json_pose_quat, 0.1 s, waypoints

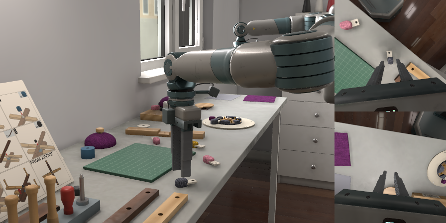R 654 -447 932, 0 0 -100, -20 98 0, 27. L 345 561 847, 0 0 -100, -85 53 0, 44. Base. Camera -184 1384 1195, 56 -80 -20, -82 -57 -1
{"right": {"position": [0.654, -0.447, 0.932], "rotation": [0.000, 0.102, -0.995, 0.001], "gripper": 0.027}, "left": {"position": [0.345, 0.561, 0.847], "rotation": [0.000, -0.483, 0.876, 0.003], "gripper": 0.044}, "base": [0.000, 0.000, 0.000]}

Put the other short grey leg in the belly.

{"right": {"rotation": [-0.001, 0.102, -0.995, 0.000]}, "left": {"position": [0.344, 0.561, 0.831]}, "base": [0.000, 0.001, -0.001]}
